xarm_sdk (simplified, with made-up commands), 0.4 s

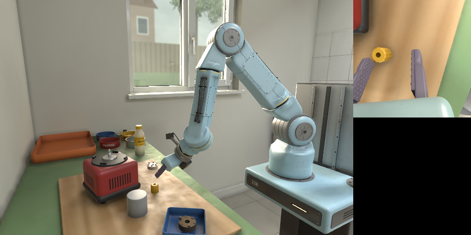R 475 -199 936, 31 -58 -76, -89 -47 0, 59. Base. Camera 787 510 1277, -43 -88 -18, -90 44 -1
arm.set_servo_cartesian([474.8, -199.0, 936.1, -179.7, -40.7, -62.5])
arm.set_gripper_position(702)
base.move(0.0, 0.0, 0.0)

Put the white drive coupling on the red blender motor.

arm.set_servo_cartesian([459.6, -306.0, 926.3, -179.7, -41.4, -80.0])
base.move(0.0, 0.1, 0.0)
